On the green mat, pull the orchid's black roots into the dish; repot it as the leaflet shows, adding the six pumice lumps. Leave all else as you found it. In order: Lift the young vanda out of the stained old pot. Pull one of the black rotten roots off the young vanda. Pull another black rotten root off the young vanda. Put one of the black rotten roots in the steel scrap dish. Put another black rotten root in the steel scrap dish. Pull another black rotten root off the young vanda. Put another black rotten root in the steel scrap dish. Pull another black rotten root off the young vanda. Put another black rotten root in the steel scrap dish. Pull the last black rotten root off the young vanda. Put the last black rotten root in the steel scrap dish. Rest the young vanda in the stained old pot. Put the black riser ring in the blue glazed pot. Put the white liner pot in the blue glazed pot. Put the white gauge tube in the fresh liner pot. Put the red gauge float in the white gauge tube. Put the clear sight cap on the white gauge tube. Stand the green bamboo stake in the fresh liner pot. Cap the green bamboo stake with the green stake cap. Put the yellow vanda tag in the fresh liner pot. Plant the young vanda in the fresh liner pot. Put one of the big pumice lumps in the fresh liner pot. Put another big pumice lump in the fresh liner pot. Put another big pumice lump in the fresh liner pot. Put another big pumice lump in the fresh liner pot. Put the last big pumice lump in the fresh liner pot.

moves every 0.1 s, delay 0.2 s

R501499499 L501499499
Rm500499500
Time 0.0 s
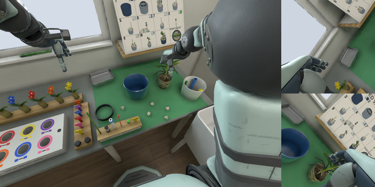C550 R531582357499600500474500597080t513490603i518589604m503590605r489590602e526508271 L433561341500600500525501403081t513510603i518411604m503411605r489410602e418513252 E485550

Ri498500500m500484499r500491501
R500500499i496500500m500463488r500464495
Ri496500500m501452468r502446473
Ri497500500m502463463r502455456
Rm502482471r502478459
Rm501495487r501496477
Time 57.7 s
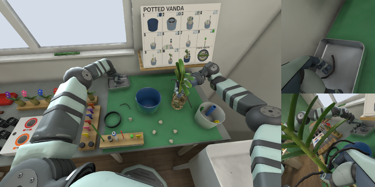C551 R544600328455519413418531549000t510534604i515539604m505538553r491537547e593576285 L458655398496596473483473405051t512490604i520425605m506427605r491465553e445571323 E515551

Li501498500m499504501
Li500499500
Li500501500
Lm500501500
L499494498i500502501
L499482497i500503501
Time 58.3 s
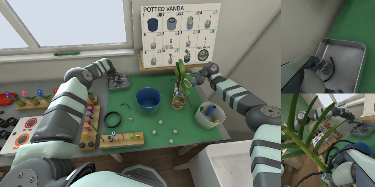C551 R543600328455519413418531549000t510534604i515539604m505538553r491537547e593576285 L458655399496596473483473405050t512490604i521424605m505431606r491466556e446571323 E515551

L499472497i499504500
L500470497i499504500
L500477498i499504500
L500489498i500503500
hold
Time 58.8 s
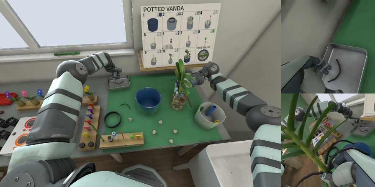C551 R543600328455519413418531549000t510534604i515539604m505538553r491537547e593576285 L457643399496596473483473405048t512490604i520429606m505431605r491466556e444562322 E515551

L500499498
hold
hold
Lt500504501i498495501m499508498
Lt500511501i496488501m499522485
Lt500517500i494483499m499529469
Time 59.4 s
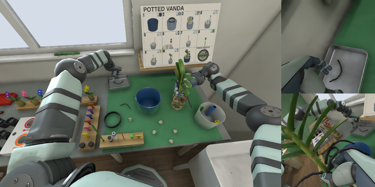C551 R543600328455519413418531549000t510534604i515539604m505538553r491537547e593576284 L457643398496596473483473405047t512491605i520430606m505432605r491466556e444562322 E515551

Lt500516498i494486497m500522464
Lm501512475
Rt510518492i504482490 Lt501505499m501504489
Rt509518492i504483490 Lm500501497
Li500496499m500500495
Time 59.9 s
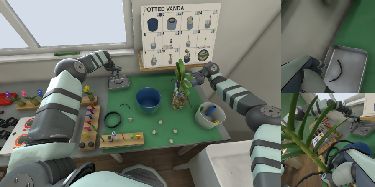C551 R543600328455519413418531549000t510534604i515539604m505538553r491537547e593576284 L457643398496596473483473405058t512510603i513415605m505463567r491466556e444562322 E515551

L503501492501500500500t500496501i500503500
L509502477504499500500t500493501i500507497e480486495
Rt510520492 L515502464507499499500t500491498i500510493e469478490
L519503455508500499500t500490493i500509489e470478487
L521505450508500499500t500489488i500507487e476485489
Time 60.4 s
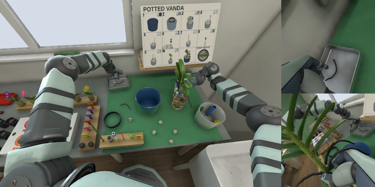C551 R543600328455519413418531549000t510533604i515537603m505538553r491537547e593576284 L461644390496598478484478404048t513504604i513423604m505463562r491466556e435555319 E515551

Rt510521492 L523505449508499498500t500489488i501508492
L523505449508499498500t500489492i501509496
L522506449509499499500t500489496i501510499
L519510456508499499500t501490499i501511500
L512519471505500499500t501490500i500505500
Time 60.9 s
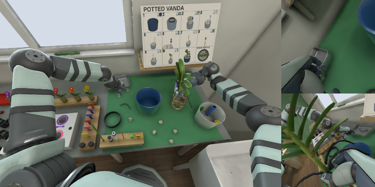C551 R544600328455519413418531549000t510533604i515538603m505538553r491537547e593576285 L473646364499600495485495401025t513487591i514436592m505463562r491466556e426548314 E515551

L506522485t501493500i500505500
L502513494t500499499i501505498m500500499r500500499
Lt499507500i500501500m501500500r501500500
Lt500504500i500501500m500500501r501500500
Lt501499500m500500501r500500501
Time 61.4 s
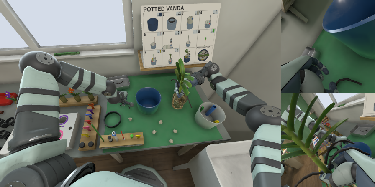C551 R543600328455519413418531549000t510533604i515538603m505538553r491537547e593576284 L477654356500600500485500401013t514480590i515445591m505463562r492466555e429552316 E515551

Lt501496500
L500500499t500495499i500501500r499500500
L499507500t500487495i502512494m500500498r500500498
L497515500t500499500i500500501m500500499r500500499
L497516500t500501501i499498501m500500501
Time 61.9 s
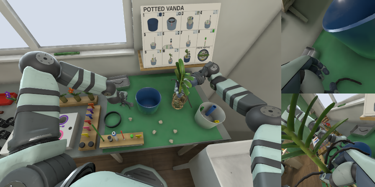C551 R544600328455519413418531549000t510533604i515538603m505538553r491537547e593576285 L476655356500600500485500401009t514476590i515447591m505463562r491466556e429553317 E515551

L499514499m500500501r500500501
Rt510521491 L500508499501499500500
Li500499500
L500499498500500500500
hold
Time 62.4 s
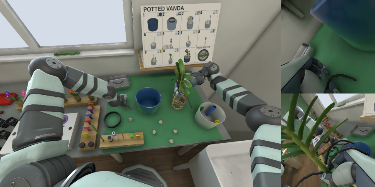C551 R543600328455519413418531549000t510533604i515538603m505538553r491537547e593576285 L476661357500600500485500401010t514477591i514445592m505463562r492466556e430557318 E515551

Lt500499500i500501500
Lt500495500i500505500
L500498499
Li500505500
Li501505500
Lt500499500i500505500
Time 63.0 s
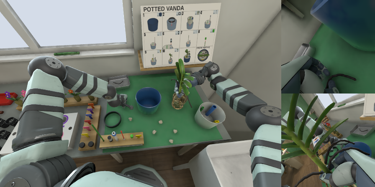C551 R544600328455519413418531549000t510533604i515538603m505538553r491537547e593576285 L476661356500600500485500401004t514473591i515449592m505464562r492466556e430557318 E515551

Lt500499500i500505500
Lt500497500i500505500
Lt500496500i500505500
Ri503484491 Lt500496499
Lt500495499i500502499
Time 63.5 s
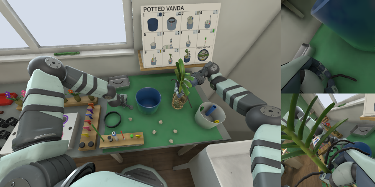C551 R544600328455519413418531549000t510533604i515538603m505538553r491537547e593576285 L476661356500600500485500401000t514470591i516456592m505464562r492466556e430557318 E515551

Lt501499499i501502498
Ri503483491 Lt501497498i501505497m500500498r500500498
Lt501497497i501506496m500500497
Lt501495498r500500497
Ri504482490 Lm500500497
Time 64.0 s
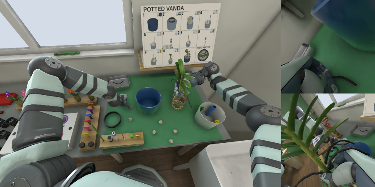C551 R543600328455519413418531549000t511534604i515539604m505538553r491537547e593576285 L476661356500600500485500401000t515469590i516457592m505463561r492466554e430557318 E515551

Lm500500497r500500498
Lr500500498
Ri504482490 Lm500500497r500500498
L500496499
L500492499m500500497r500500498
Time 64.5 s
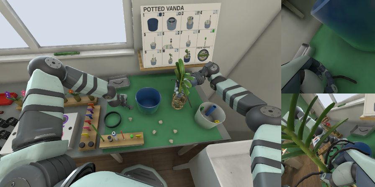C551 R543600328455519413418531549000t510533604i515539604m505538553r491537547e593576285 L476661356500600500485500401000t515469591i516457592m505463557r492466551e430557318 E515551

L500486499
L500481499e495491496
L500476499t500495497m500499499r500499498
L500474499
L500474499
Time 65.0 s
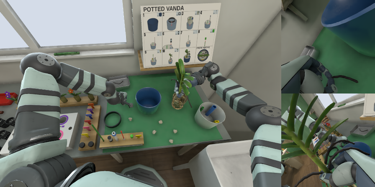C551 R544600328455519413418531549000t510533604i515539604m505538553r491537547e593576285 L476653357500600500485500401000t515469591i516457592m506463554r492466549e427552316 E515551

L500476499
L500485498m500500499r500499499
hold
hold
hold
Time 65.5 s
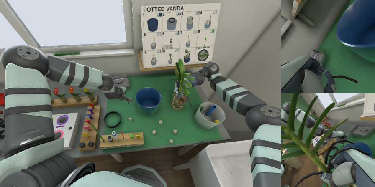C551 R544600328455519413418531549000t510533604i515539604m505538553r491537547e593576285 L476643356500600500485500401000t515469590i516457592m506462553r492465547e426545313 E515551

L500499499
L500499501
L496498512
Rt509520492 L490498525
L486498536
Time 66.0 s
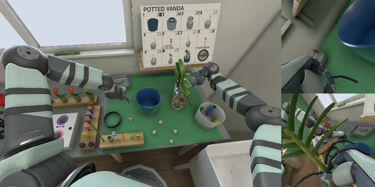C551 R543600328455519413418531549000t510533604i515539604m505538553r491537547e593576285 L475643359500600500485500401000t515469590i516457592m506462552r492464547e425546313 E515551

L484498543
L483498545
L483497545
L483497545
L483498544501501500500
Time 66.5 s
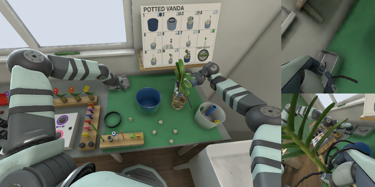C551 R544600328455519413418531549000t510533604i515539604m505538553r491537547e593576285 L466643382500600499486499401000t515469590i516457592m506462552r492464547e426550315 E515551

L486506537
L490514527
L494520514
L498522504
L500522499
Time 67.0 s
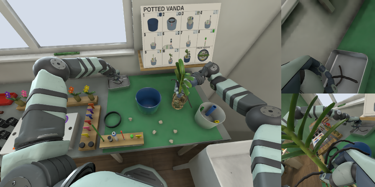C551 R543600328455519413418531549000t510533604i515539604m505538553r491537547e593576284 L460648400499600499485499401000t515469590i516457592m506462552r492464547e433560319 E515551

L500520498
L500513498
hold
L501499499
hold
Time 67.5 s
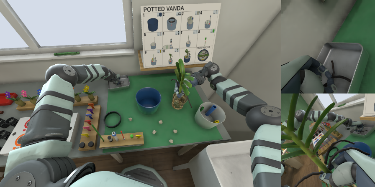C551 R544600328455519413418531549000t510533604i515539604m505538553r491537547e593576284 L459657400500600500485500401000t514469590i516457592m506462552r492464547e434566321 E515551

Lt500496499i501504498r500499500
Lt500499499i500502499r500499500
L500498498t500501500i500499500r500501500
Lr500501500
L500497499t500501500i500499500
L500487499t500503500i499496500m500500502r500500502e498497499
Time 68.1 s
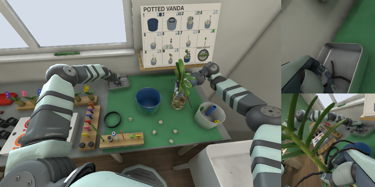C551 R543600328455519413418531549000t510533604i515539604m505538553r491537547e593576284 L460657400500600500485500401000t514470590i516456592m506462552r492464547e434566321 E515551

L500475498t500506500i499492500m500500505r500501504
L500471497t500508500i499490499r500502505
L500473497t500506501i499493500m500500505r500501505
L500483498t500502500m500500505r500500505
hold
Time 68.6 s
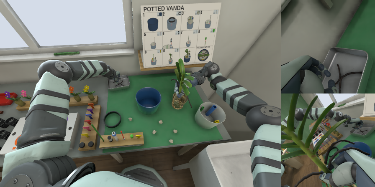C551 R543600328455519413418531549000t510533604i515539604m505538553r491537547e593576285 L460647399500600500485500401008t514476590i515448591m506463557r492466551e432559319 E515551

Lm500501503r500500502
hold
hold
Lt501502503i500497504m499500503
Lt501510510i500487511m499497517
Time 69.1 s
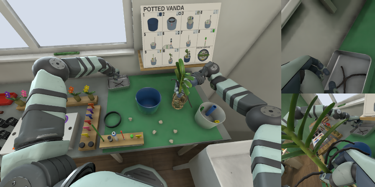C551 R543600328455519413418531549000t510533604i515539604m505538553r491537547e593576284 L460644399500600500485500401009t514476590i514446592m506464562r492466555e432558319 E515551

Lt501523514i500474513m499483534
Lt499528511i502470508m500455540
Lt498524504i504481502m501452527
Li505490499m501464510
Rt508519492i504483490 Lt499507498m501481500
Rt508519491 Lt499503499
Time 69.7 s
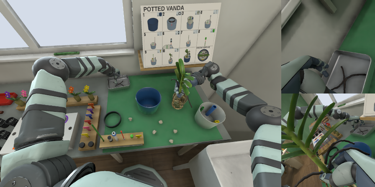C551 R544600328455519413418531549000t510533604i515539604m505538553r491537547e593576284 L460644399500600500485500401075t514506604i517414605m505422606r492466555e432558319 E515551

Rt508518491i504484490 Li501499500m500496500
Rt509519491
Ri504485491
Lt500498501i500501500
R494499499501502503500t510520492 L503495497498497499500t500491501i500503501m500504500
